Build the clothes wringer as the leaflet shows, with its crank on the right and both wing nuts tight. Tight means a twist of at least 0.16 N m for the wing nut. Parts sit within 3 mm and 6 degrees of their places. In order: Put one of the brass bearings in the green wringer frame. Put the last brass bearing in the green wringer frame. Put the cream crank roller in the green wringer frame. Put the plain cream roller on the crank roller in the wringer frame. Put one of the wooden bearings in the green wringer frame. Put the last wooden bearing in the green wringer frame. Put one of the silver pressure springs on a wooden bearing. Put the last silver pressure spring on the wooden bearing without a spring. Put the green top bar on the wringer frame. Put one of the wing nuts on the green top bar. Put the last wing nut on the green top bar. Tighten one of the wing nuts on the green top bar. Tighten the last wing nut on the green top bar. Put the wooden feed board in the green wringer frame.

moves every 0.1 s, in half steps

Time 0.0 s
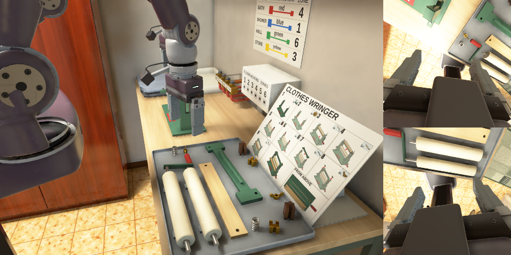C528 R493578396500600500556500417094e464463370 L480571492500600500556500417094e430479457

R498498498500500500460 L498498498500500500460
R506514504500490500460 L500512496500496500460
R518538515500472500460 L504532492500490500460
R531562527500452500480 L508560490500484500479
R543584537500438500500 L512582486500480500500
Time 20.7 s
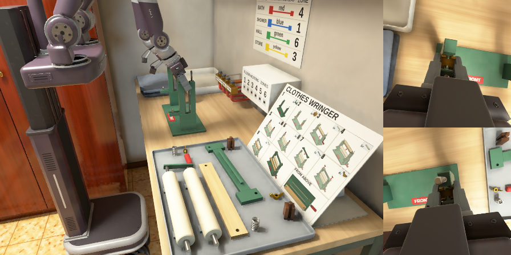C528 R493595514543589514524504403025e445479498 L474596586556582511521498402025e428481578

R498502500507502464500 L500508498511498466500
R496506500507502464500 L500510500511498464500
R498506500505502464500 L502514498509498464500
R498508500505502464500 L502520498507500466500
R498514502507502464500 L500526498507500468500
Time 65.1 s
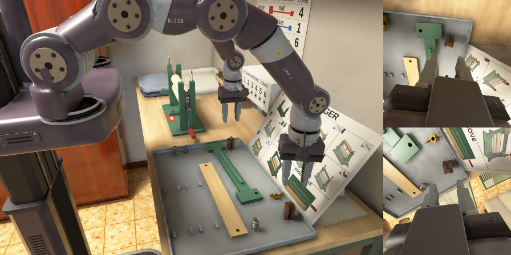C528 R563615381501600500598499482036e511511377 L533615471499600500599501514037e490503469

R502534500 L502534500500502500500
R502554502500496500500 L504552502500504498500
R504562504500494500500 L504562504
R502562502 L502562502500502498500
R500556500 L500554500
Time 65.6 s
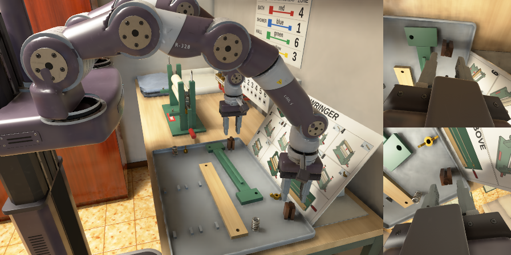C528 R565629382500600500599500485036e513524378 L535629472500600500599500511037e493515470

R496546500 L498546500
R496536500 L496538500
R498524500 L498526500
R498516500 L498514500
L498506500
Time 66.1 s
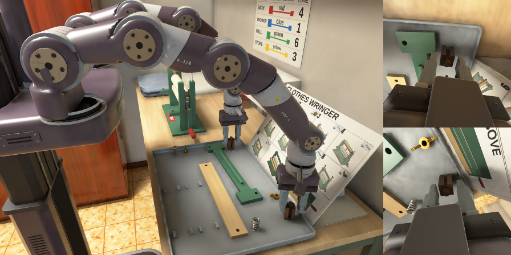C528 R564639382500600500599500485036e513533378 L534639472500600500599500511037e494524470

hold
hold
R498498502500500500493 L498498500500500500493
hold
R498498500500500500493 L498498500500500500493
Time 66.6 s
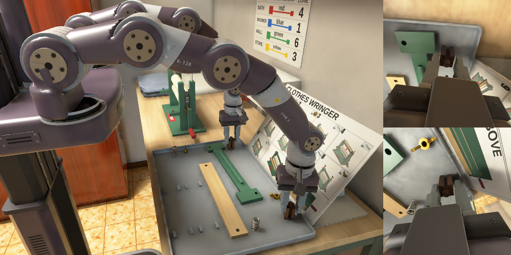C528 R564639382500600500599500485029e513534378 L535639472500600500599500511030e494524469

L496498502500500500493
R496498500500500500493 L496498502500500500493
hold
R498494500 L498494500
R498482500 L498482500500500500493
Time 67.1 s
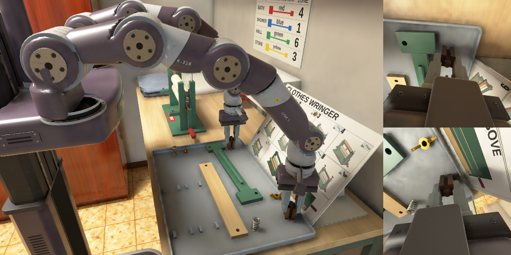C528 R565638382500600500599500485024e513534378 L534638472500600500599500511024e494524470

R498466500 L498466500
R496450500 L498450500
R496438500 L498440500
R496444500 L496444500
R498458502 L496458500500500500500
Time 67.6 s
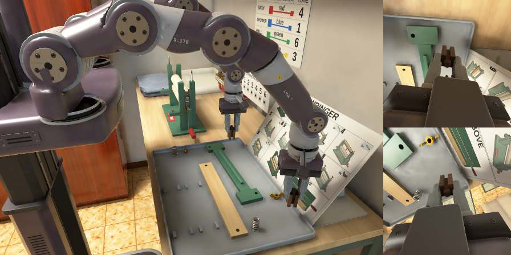C528 R564625382500600500599500485024e513522378 L534625472500600500599500511024e492513469

R498476502 L498478500
hold
hold
hold
R480482513500508500500 L484478512500512500500
